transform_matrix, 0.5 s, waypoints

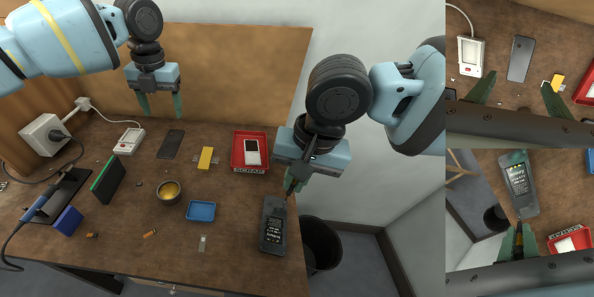R 480 -99 80, 0 1 -100, 18 98 1, 12. L 640 226 117, 0 0 -100, 1 -100 0, 76. Base. Head 8 45. Camera 235 11 411, 70 10 -71, 14 -99 0
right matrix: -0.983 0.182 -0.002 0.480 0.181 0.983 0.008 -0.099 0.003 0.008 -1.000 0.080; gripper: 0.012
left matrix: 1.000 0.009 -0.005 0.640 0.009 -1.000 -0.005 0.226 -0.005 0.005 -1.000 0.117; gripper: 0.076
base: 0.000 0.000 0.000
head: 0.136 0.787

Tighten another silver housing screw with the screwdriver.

right matrix: -0.312 0.950 -0.003 0.481 0.950 0.312 0.007 -0.100 0.008 -0.001 -1.000 0.076; gripper: 0.000
left matrix: 1.000 0.009 -0.005 0.641 0.009 -1.000 -0.005 0.226 -0.005 0.005 -1.000 0.117
